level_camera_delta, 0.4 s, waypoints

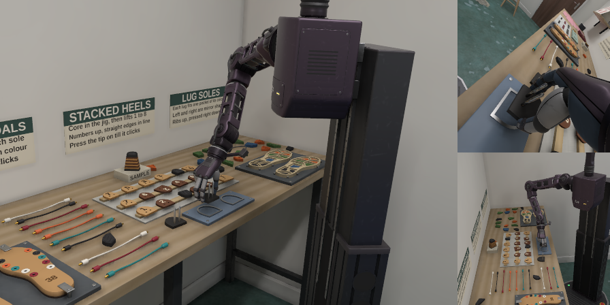R -36 538 1262, 0 100 -1, -60 0 -80, 50, tips 13 9 105, 20 73 106, 5 71 105, -8 36 47, -18 35 43. Base. Camera 601, 2 30 95, 100 -5 0

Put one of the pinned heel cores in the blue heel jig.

R504529496493500489485t501512499i499494500m500494499r500500500l500500500 B500500500
